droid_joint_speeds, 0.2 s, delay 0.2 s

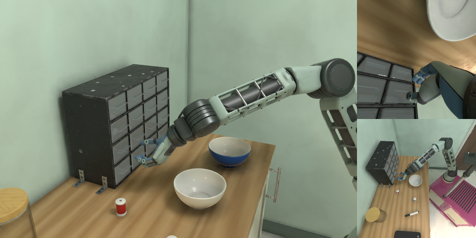R joints -29 27 58 91 -64 37 -91, 569 620 128, 75 64 -14, -38 24 -89, 28, tips 13 19 104, 18 58 106, 3 60 105, -10 60 102, -23 61 92. Camera -221 816 569, 86 -34 -39, -36 -93 0

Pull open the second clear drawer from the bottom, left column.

[-0.23, 0.10, -0.21, -0.10, -0.40, 0.21, -0.29, 0.74, 0.000, 0.000, 0.000, 0.000, -0.006, 0.002, 0.000, -0.008, 0.001, 0.000, -0.007, 0.000, 0.000, -0.007, 0.000]
